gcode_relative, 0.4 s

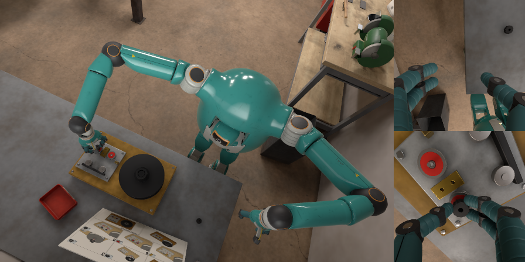R 434 -504 101, -1 1 -100, 89 -46 -1, 15, tips 0 -16 145, 12 14 146, -12 17 146. L 413 243 215, 1 0 -100, -3 -100 0, 62, tips 0 40 146, 12 -39 146, -12 -39 147. Base. Camera 611 -41 1103, -44 -9 -89, -46 88 14

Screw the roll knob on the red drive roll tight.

T1 G91 G1 X0.9 Y0.5 Z-0.1 A-0.6 B0.1 C-48.0 S0.0
T2 G91 G1 X0.0 Y0.0 Z0.0 A0.0 B0.0 C0.0 S62.1
